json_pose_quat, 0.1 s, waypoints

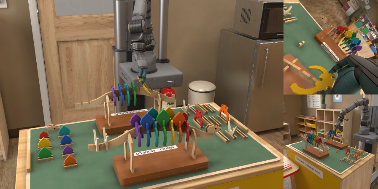R 445 -149 215, -13 -8 -99, 99 -10 -12, 27, tips 13 12 105, 12 67 106, 5 37 55. Base. Camera 1583 -530 653, -87 30 -39, 32 95 0
{"arm": {"position": [0.445, -0.149, 0.215], "rotation": [0.015, -0.737, -0.672, 0.075], "gripper": 0.027, "thumb": [0.013, 0.012, 0.105], "index": [0.012, 0.067, 0.106], "middle": [0.005, 0.037, 0.055]}, "base": [0.000, 0.000, 0.000]}

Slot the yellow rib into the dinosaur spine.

{"arm": {"position": [0.446, -0.150, 0.215], "rotation": [-0.106, -0.710, -0.678, 0.157], "gripper": 0.012, "thumb": [0.014, 0.018, 0.104], "index": [0.013, 0.062, 0.105]}, "base": [0.000, 0.001, -0.001]}
